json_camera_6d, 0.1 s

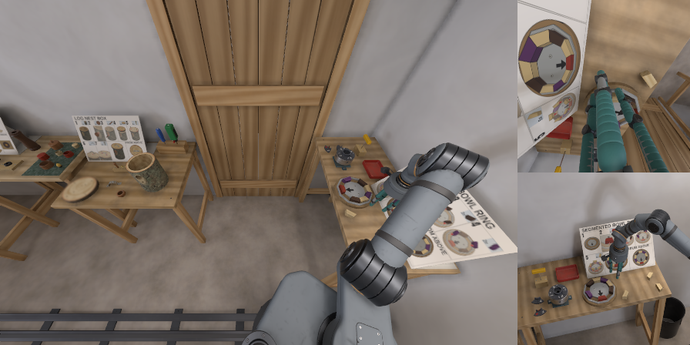R 573 149 832, 6 57 82, -55 70 -45, 49. Base. Camera 821, 0 -63 -78
{"arm": {"position": [0.573, 0.149, 0.832], "rotation": [0.832, 0.421, -0.360, -0.551, 0.702, -0.452], "gripper": 0.049}, "base": [0.000, 0.000, 0.000]}

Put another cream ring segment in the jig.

{"arm": {"position": [0.565, 0.200, 0.793], "rotation": [0.813, 0.447, -0.373, -0.581, 0.665, -0.469], "gripper": 0.049}, "base": [0.000, 0.000, 0.000]}
